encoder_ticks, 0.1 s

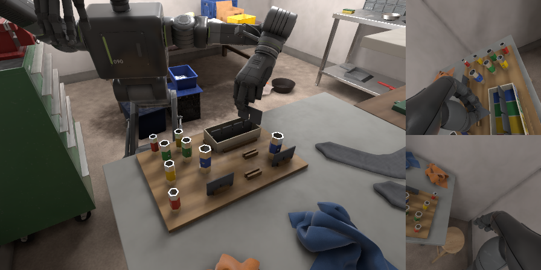R joints 143 21 -84 99 -83 97 -102, 436 -15 337, 0 0 -100, 100 0 0, 96, tips 15 -12 123, 21 106 124, 4 106 125, -13 107 122, -28 104 102. L joints 77 82 -47 104 106 -73 -23, 471 376 140, 4 -3 -100, -72 69 -5, 0, tips 15 -40 124, 24 -53 126, 6 -54 125, -10 -43 56, -22 -42 51. Torso joints 170. Camera 1013 225 467, -79 5 -61, 8 100 -2
3676,2287,1092,3171,1098,3152,892,96,15,-12,123,21,106,124,4,106,125,-13,107,122,-28,104,102,2919,2978,1517,3227,3254,1221,1791,0,15,-40,124,24,-53,126,6,-54,125,-10,-43,56,-22,-42,51,170

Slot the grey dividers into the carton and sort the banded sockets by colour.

3676,2287,1092,3171,1098,3152,891,96,15,-12,123,21,106,124,4,106,125,-13,107,122,-28,104,102,2903,2996,1526,3215,3339,1181,1660,1,16,-51,120,23,-48,124,6,-50,122,-10,-42,56,-21,-41,51,170
